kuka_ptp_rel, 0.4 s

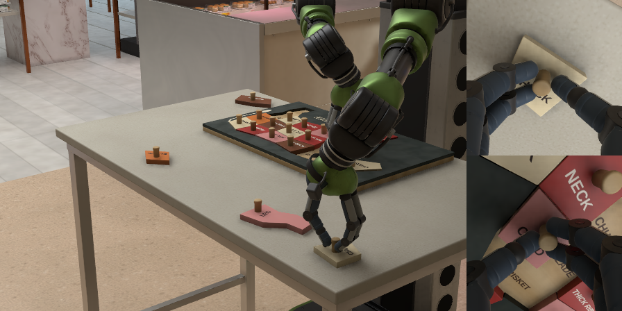R joints -53 1 90 36 -97 83, 266 110 901, 5 -4 -100, 89 -45 7, 3, tips 0 -11 145, 12 10 146, -12 8 146. L joints 28 36 37 36 -80 73, 600 440 885, -2 8 -100, 35 -93 -8, 12, tips 0 15 146, 12 -14 147, -12 -14 147. Torso joints 794. Base. Camera 1424 1324 1475, -54 -77 -34, -82 58 -2

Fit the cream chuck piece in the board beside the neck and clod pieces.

R: PTP_REL {A1 -0.17, A2 0.16, A3 -0.60, A4 -0.33, A5 0.54, A6 -0.19}
R: GRIP(4.9)
R: SET_thumb({thumb_x 0.0, thumb_y -4.4, thumb_z 1.6})
R: SET_index({index_x 0.0, index_y 7.6, index_z 2.3})
R: SET_middle({middle_x 0.0, middle_y 2.6, middle_z 0.5})
L: PTP_REL {A1 0.03, A2 -1.12, A3 3.80, A4 -0.26, A5 -2.20, A6 1.56}
L: GRIP(0.2)
L: SET_thumb({thumb_x 0.0, thumb_y -1.1, thumb_z 0.1})
L: SET_index({index_x 0.0, index_y 6.3, index_z -0.3})
L: SET_middle({middle_x 0.0, middle_y 1.3, middle_z -0.1})
